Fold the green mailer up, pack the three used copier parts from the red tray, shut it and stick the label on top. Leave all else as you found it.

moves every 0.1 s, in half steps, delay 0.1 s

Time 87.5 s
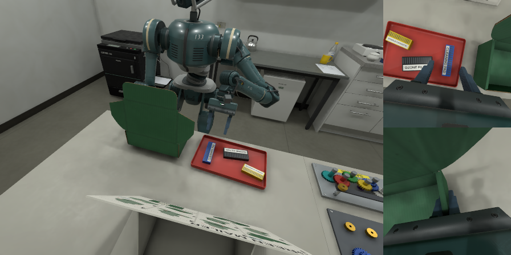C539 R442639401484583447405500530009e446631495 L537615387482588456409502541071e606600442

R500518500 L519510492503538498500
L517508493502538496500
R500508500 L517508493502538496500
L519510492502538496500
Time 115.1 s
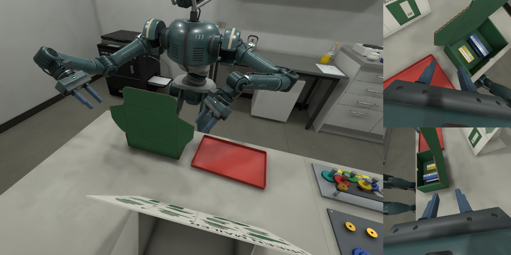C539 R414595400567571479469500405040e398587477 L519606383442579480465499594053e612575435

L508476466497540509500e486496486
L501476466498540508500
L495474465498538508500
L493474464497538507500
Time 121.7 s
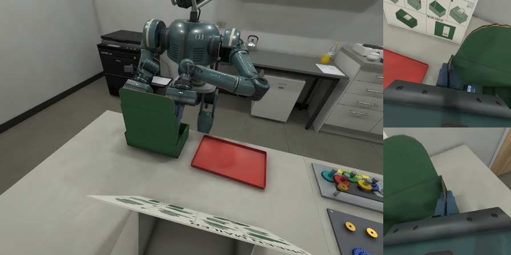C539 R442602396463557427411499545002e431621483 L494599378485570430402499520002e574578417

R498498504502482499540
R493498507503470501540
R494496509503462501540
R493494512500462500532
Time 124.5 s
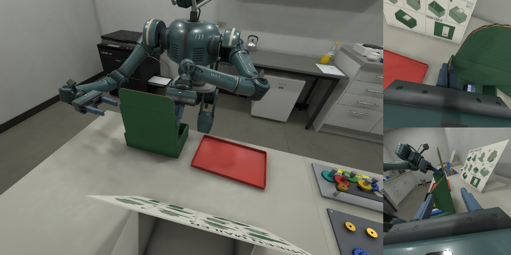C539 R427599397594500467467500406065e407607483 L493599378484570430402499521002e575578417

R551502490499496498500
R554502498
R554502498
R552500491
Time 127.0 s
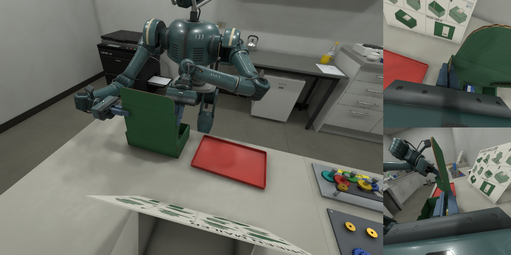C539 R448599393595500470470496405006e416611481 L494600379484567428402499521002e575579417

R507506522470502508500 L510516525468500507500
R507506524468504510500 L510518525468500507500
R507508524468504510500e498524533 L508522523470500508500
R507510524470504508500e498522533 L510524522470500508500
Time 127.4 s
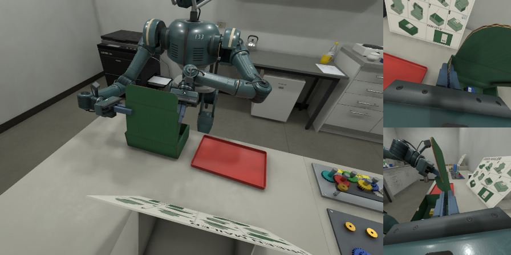C539 R450601399595500470472471409006e416616486 L496601385479547414402496522002e580585420

R507512524470504508500 L510526522471498507500
R507514524470504508500 L509528520471498507500
R507516524470504508500 L510530518471498507500e505528514
R507516522470502508500 L510532518471498507500e505528514
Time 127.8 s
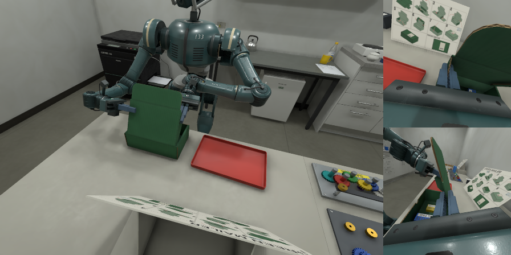C539 R451603404595501470474451417006e417620492 L497604389477526406403494523002e582591423

R507518522470502508500 L508532516471498507500e500530514
R506518520471502507500 L507532514473498506500
R503510512482502502500 L506526508483498504500
R501502504494502499500
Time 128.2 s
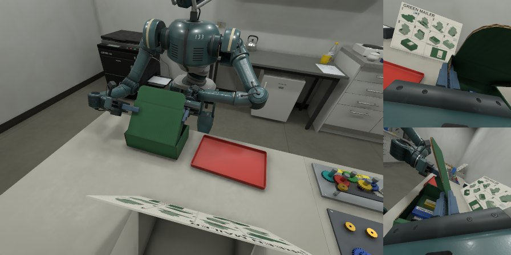C539 R453607408595501470479432430006e419623496 L498608393476503403403492524002e582596426

R499498498
hold
L500500500500500500500
hold
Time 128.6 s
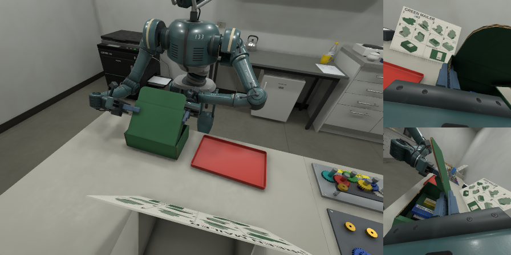C539 R453607409595501470479431431006e419623496 L498608393476502403403492524002e582596426

hold
hold
L500500500500500500500
hold
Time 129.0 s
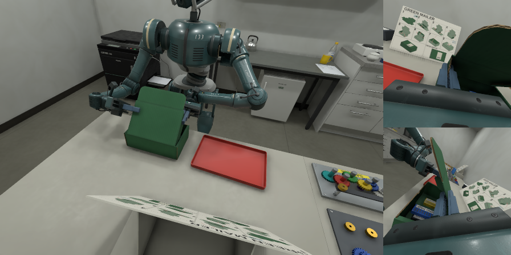C539 R453607409595501470479432430006e419623496 L498608393475502403403491524002e583596426

hold
hold
L500502500500500500518
hold
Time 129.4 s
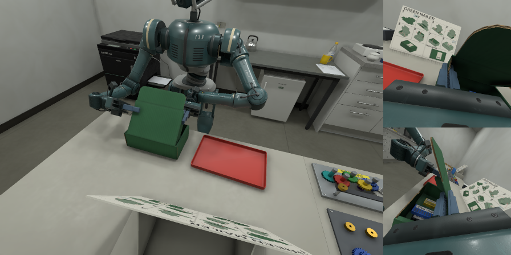C539 R453607408595501470478432430006e419623496 L498608394475503403403491524007e583596426

hold
hold
hold
L507490510501498497500
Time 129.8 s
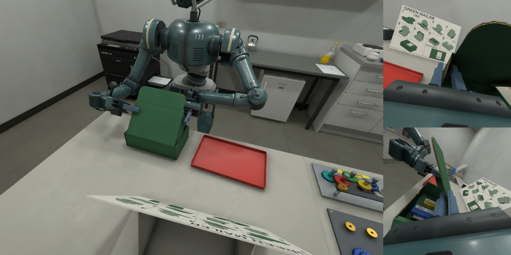C539 R453607408595501469478432430006e419623496 L498608394475503403403491525020e583596426

L512476525502498496500
L518466534502502496500
L520462533502510496500
L523470520504518495500
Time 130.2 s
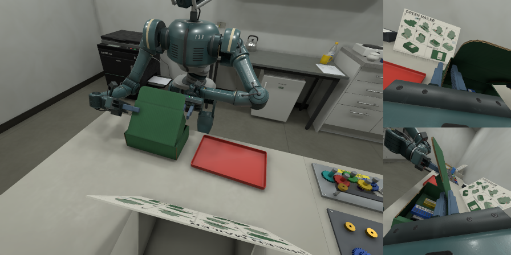C539 R453607408595501469478432430006e419623496 L501602400473505404404494527020e586594426

L525486505507524493500e576450509
L525496495509528492500
L525500490509530492500
L526500492506530491500
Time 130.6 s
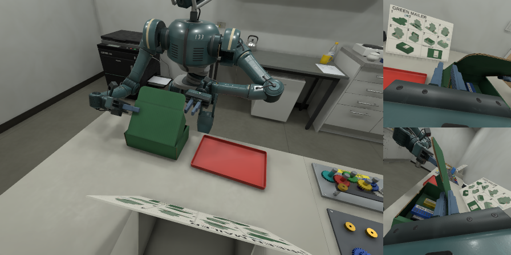C539 R453607408595501469478432430006e419623496 L507600400453513413412498547020e603583430

L527498494506530491500
L519498497507524493500
hold
L500500500
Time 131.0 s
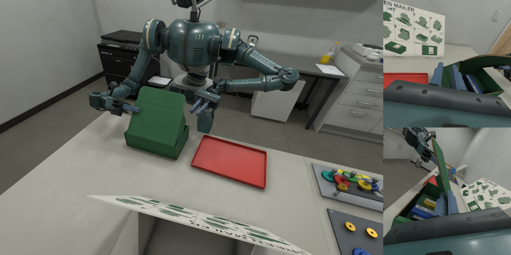C539 R453607408595501469478432430006e419623496 L510599399442518420419500559020e615575438

hold
L500500500500500500480
R502506506491500501500 L500498500503508498500
R505516514479500505500 L501494502509520492500
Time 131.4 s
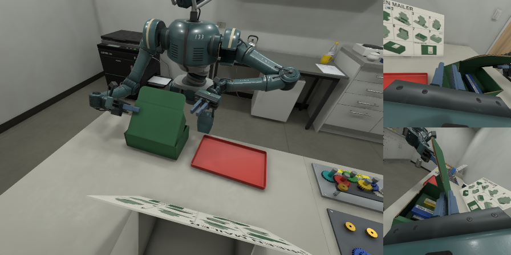C539 R453608409595501469479429433006e419624497 L510599400439520423422500562004e616574438

R505522518470500508500 L503492505513530487500
R506526520468500510500 L503490508513534484500
R505520514476500507500 L503490508513532484500
L503490508513532484500
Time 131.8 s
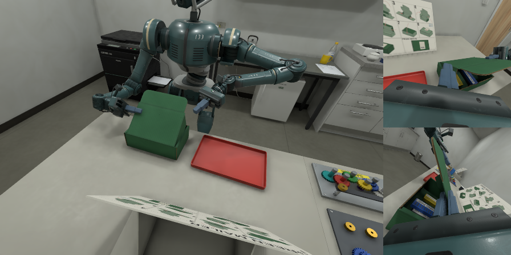C539 R454612412595501469484417447006e421626501 L511597401428532439436503577000e623565445

L501490509513532487500e513458513
R500500500499500498500e502500499 L501490509513528487500e504454507
L499490510512526485500
L495488513510526483500
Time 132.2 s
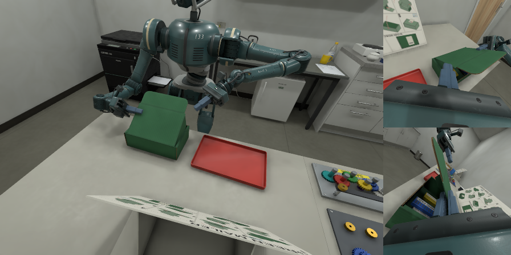C539 R454612413595501469484416448006e421626501 L511595403421545458454501589000e625556447

L488486518509526482500
L480484523510526479500
L468482531510526476500
L450482536509524474500
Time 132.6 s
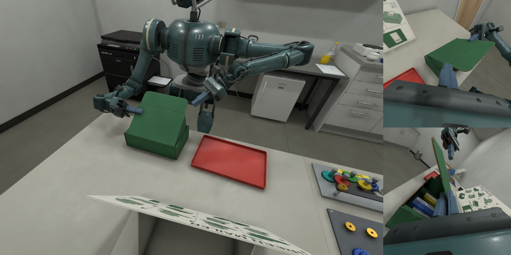C539 R454612413595501469484416448006e421626501 L507592407423558476471501596000e620547442

L429486538509520477500
L411494533506512484500
L400502531502506489500e391444438
L396504529500504493500e385450447
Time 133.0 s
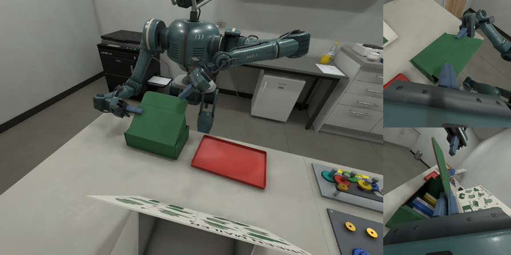C539 R454612413595501469484416448006e421626501 L487591416430570486481500598000e601535429

L397506526499502496500e384464457
L430520525498498501500
L475538527499492506500
L499548527497486509500
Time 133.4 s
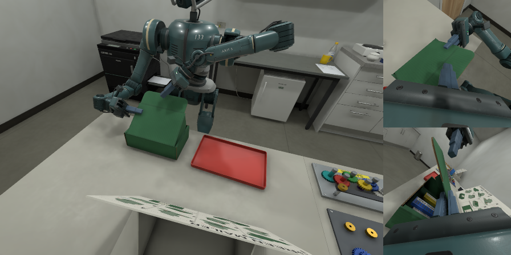C539 R454612413595501469484416448006e421626501 L475595421430570485480500598000e584532422

L497548528496482512500
L485544527496480515500
L478546525494476516500
L475544510494474516500
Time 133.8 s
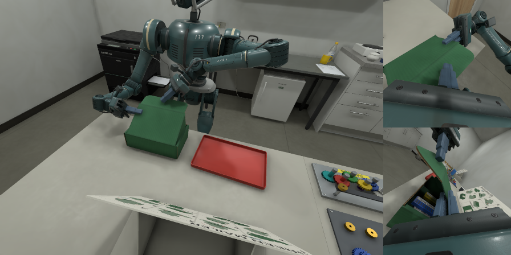C539 R454613413595502470485416448007e421626500 L472604426426560470463501593000e581549417

L477544491492472517500
L483546475492472517500
L485548471492472517500
L488542465492476513500
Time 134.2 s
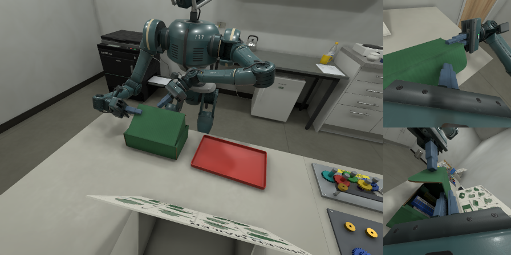C539 R453613412595502469485416448006e421626501 L468612421427548452445500583000e574567415

R506496501 L490534461492480510500e479548505
R505500504495500496500 L495528467494486506500e488530503
R506506508487498499500 L499530484e494518502
R508512512482498502500 L502526496
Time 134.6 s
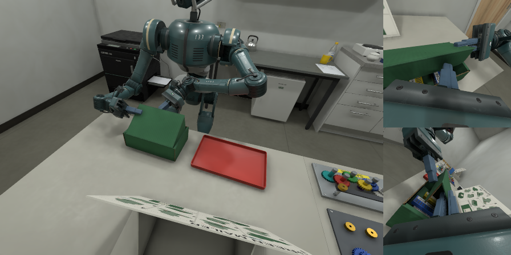C539 R454613413595501468484414452006e421627502 L467616417428543445439500579000e572575416

R506516513482496505500 L504524502
R506516513483496504500 L505518504
R507514510485496503500 L503512505
R506514508488496503500 L503508505
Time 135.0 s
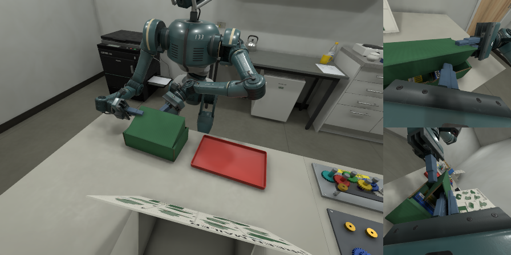C539 R454616414595500468488408464006e423628503 L468620419429544445439500579000e571577416

R504514507489498502500 L503506505
R504516507488498503500 L509498520
R506518508486498505500 L515490540
R504514507491498504500 L521484542503504493500e499488498
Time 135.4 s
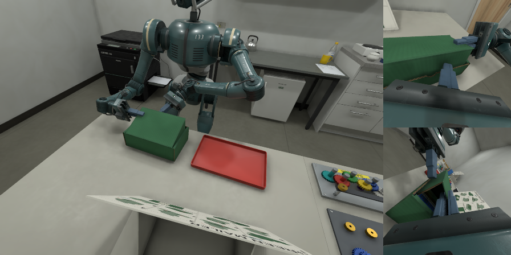C539 R455618415595500468490405470006e424629504 L470619424429544445438500579000e571579417

L522480529509508484500
L523476506512512478500
L522474493515514473500
R498502501 L520472484516516470500
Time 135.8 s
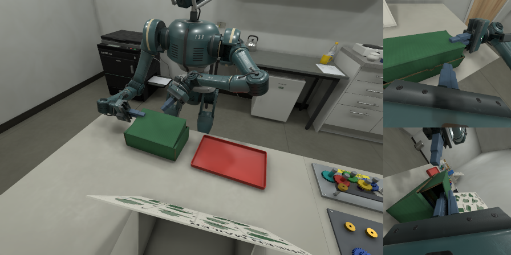C539 R455619415595501469491404472006e424629504 L475614427433560456447502584000e575568415

L519470482516516470500
L521470481517516472500e520406508
L520468484517516472500
L521470481517516472500
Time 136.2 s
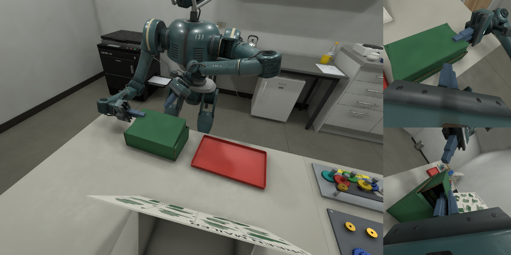C539 R455619415595500469491404472006e424629504 L478608424441575469457503590000e579548416

L519474475517516472500
L505488453516512477500
L488506429512508485500
L477522412e472514490
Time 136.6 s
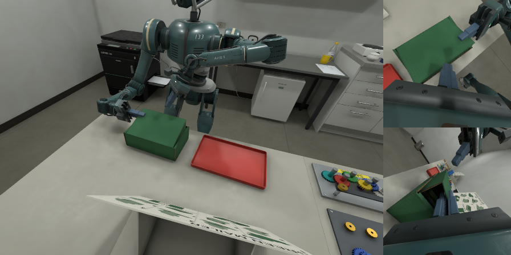C539 R455619416595500469491404472006e424629504 L479605414452586482465500594000e578541418

L473530407e466520489
L471532406500502500500
L470534409
L478536435
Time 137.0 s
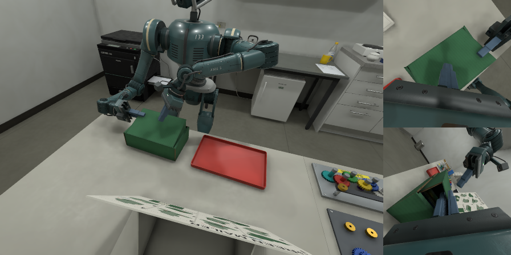C539 R455619416595501469491404472006e424629504 L473612394453587483466499594000e571547415

L489540469
L499538496
L502536506
L502522506
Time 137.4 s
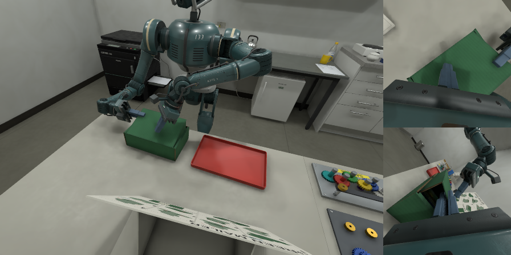C539 R455619416595501469491404472006e424629504 L472619390453587483466500594000e568552414

L501510504
hold
hold
L501506502
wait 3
R499500498499500498510 L501510502e496494501
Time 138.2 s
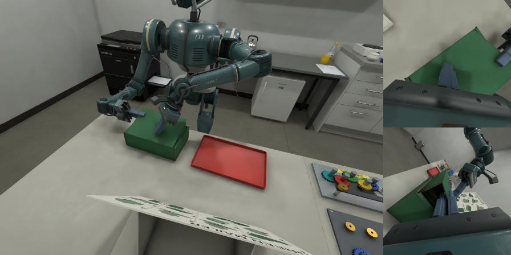C539 R455619416595501469492404472006e424629504 L472620390452586483466500594000e569553414

L501514502e494500499
Le497502499
R494498499 L501514502
R482498505
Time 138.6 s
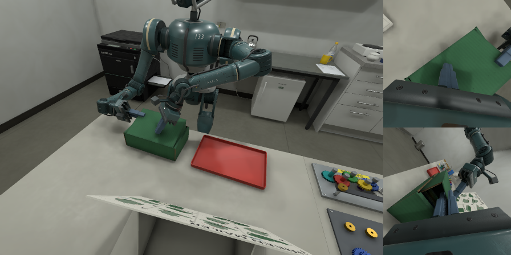C539 R455619416595501469492404473006e424629504 L472620390452586483466500594000e568552414

R465498509
R460500512
R458500514
R457500512
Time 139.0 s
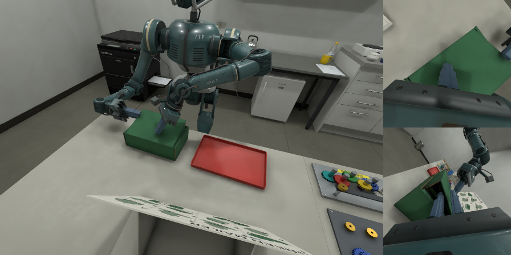C539 R447619418595500469491404473016e420628506 L472621391452586483466500594000e568552414

R457498512503500501500
R450486515509502499500
R443476516515504497500 L503508501
R456476510524508496500 L503514501
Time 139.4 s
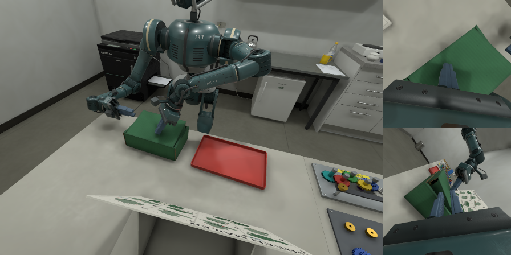C539 R437616421594501467490406467016e415626507 L472621391452586483466500594000e568552414

R473482503531510496500 L503520501
R484488501534510497500 L502522499
R488492501534512497500 L502520499
R490492499533512495500
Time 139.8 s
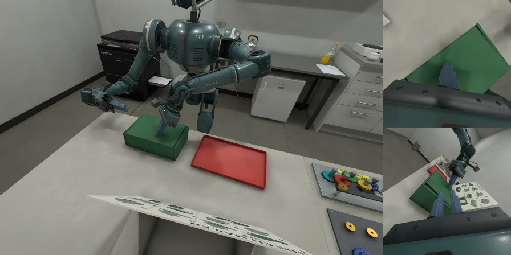C539 R432613422592507461484416447016e411624511 L472624391452586483466500594000e568554414

R490492499533512495500e479490519 L502510499
R487492499533512495500
R490494499534512497500
R490494499534512497500
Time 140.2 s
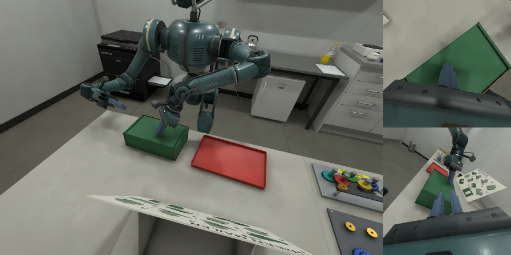C539 R430611422588514455476432431016e407622515 L472624391452586483466500594000e568554414

R490492499533510495500
R488492501534512494500
R488492501535512495500
R488494501534512497500
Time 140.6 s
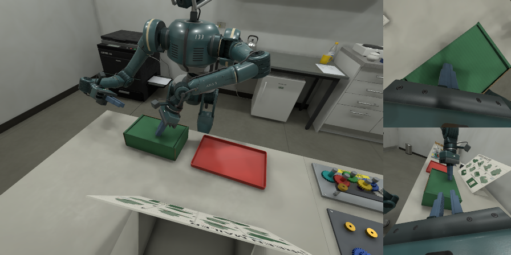C539 R428610422585522452468450420016e403620517 L472624391452586483466500594000e568554414

R490492499533510495500
R490492499533510495500
R491492501534512497500
R489492502534512497500
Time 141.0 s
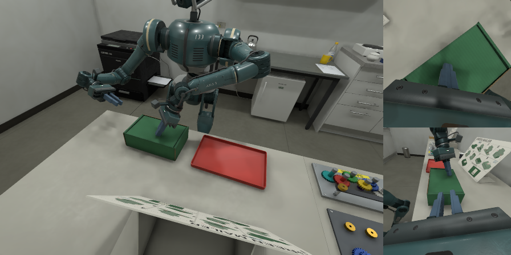C539 R426608423581532452459474413016e399616517 L472624391452586483466500594000e568554414

R489494502533512495500
R488494501533512495500
R489494502531510496500
R494496502521506498500
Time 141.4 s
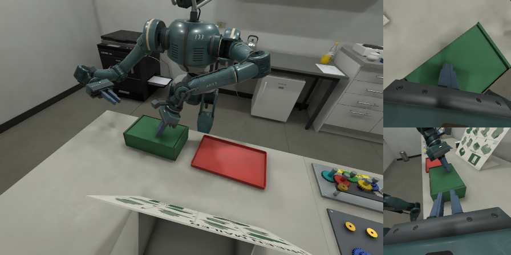C539 R424606423579540453451494413016e394611517 L472624391452586483466500594000e568554414

R497498499509502499500
hold
hold
hold
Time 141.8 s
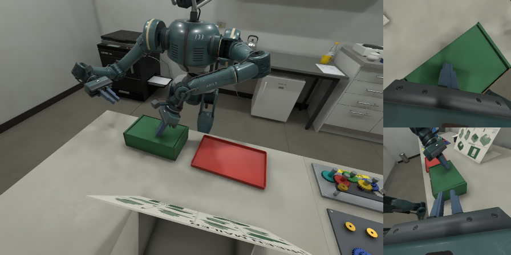C539 R423606424578542455450500413016e394611517 L472624391452586483466500594000e568554414

hold
R512496482505500511504 L507468496498500497530
R523490465512500521500 L514428493492502496500
R527484458515498526500 L527422487481504493500
R526484460515498526500 L542452484472506487500e525450512
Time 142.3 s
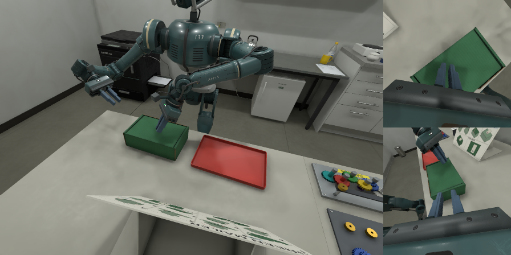C539 R428604417572557460451500413020e392606508 L476612389456586476468510594022e571548415

R524484460513500527500 L549472476468508485500
R524486460512500525500 L549478476466508485500
R525484462514500524500 L552482477466508485500
R523486463514500524500 L552484477467508484500
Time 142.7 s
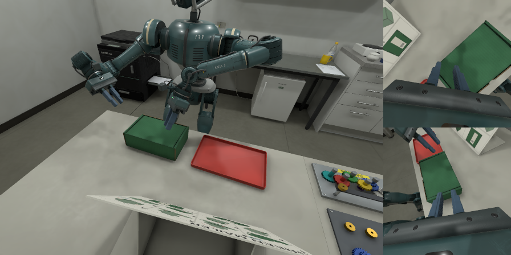C539 R432601409561571465451500413020e393599493 L485608385462583459475533591030e577540418

R513490477508500516500 L552482477468508485500
L550482478467508486500
L549482479466508485500
R501500502500500500500 L548480478466506485500
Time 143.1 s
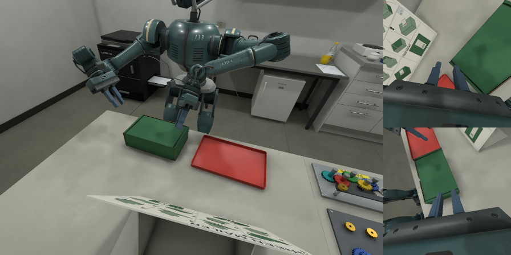C539 R433599406556577468451500413020e394596488 L496604380467574441485557581030e584538420

L548480478467506486500e528490513
L549480479468508485500
R500502500 L549478479468508485500
L547480480467508486500e541518514
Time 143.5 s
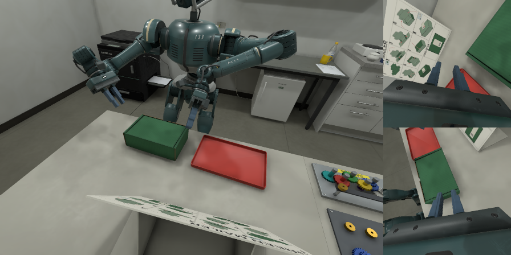C539 R434600406556577468451500413020e394595488 L508599375471559425497578563030e591537423

L545480481466508485500e545528513
L545480481467508484500e546528515
L545478481468508485500e546532518
L544480483469508487500e548534521
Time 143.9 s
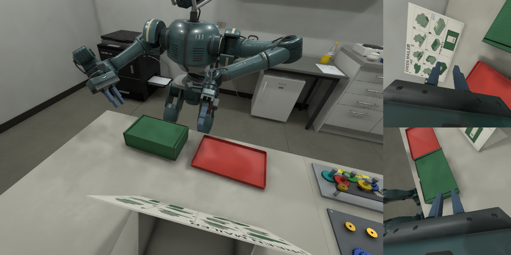C539 R434600406556577468451500413020e394595488 L516595372472544415507589544030e600543426

L527488489480506492500
L509496496
hold
L500502500
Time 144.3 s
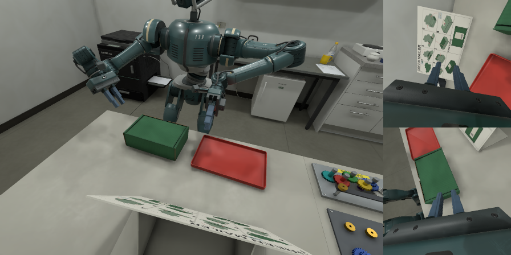C539 R434600406556577468451500413020e394596488 L520593370472538412512593536030e604546428

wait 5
B500501500
B501503500
B501507500
L502502499 B501511500
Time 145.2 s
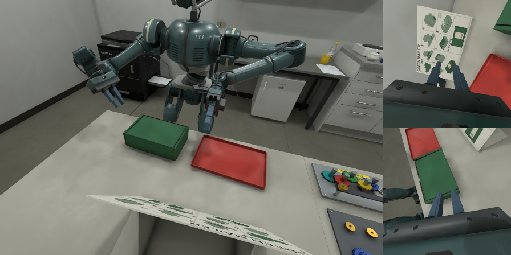C539 R435600406556577468451500413020e396596487 L521593370472538412512593536030e606546428

B502516500
B503519500
B503522500
B503525500
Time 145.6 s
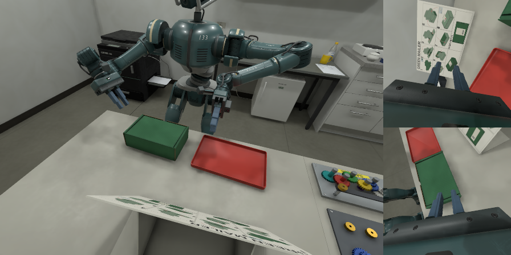C539 R442600402556577468451500413020e402596484 L528594366472538412512593536030e613546424

B504529500
B504531500
B504533500
B504535500
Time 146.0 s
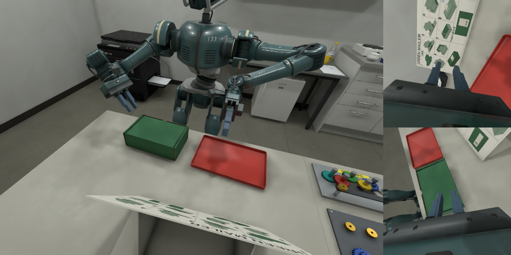C539 R452600398556577468451500413020e414596478 L538594362472538412511593536030e624546419

B505537500
B505538500
B505539500
B505540500
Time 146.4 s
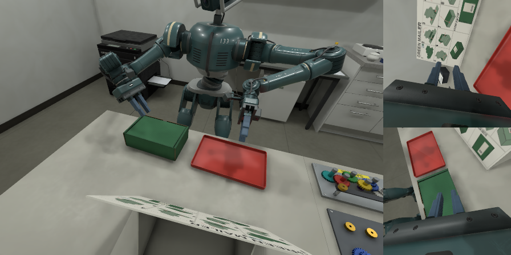C539 R466600391556577468451500413020e429596472 L553594355472538412512593536030e639546412

B506540500
B506539500
B505538500
B505538500
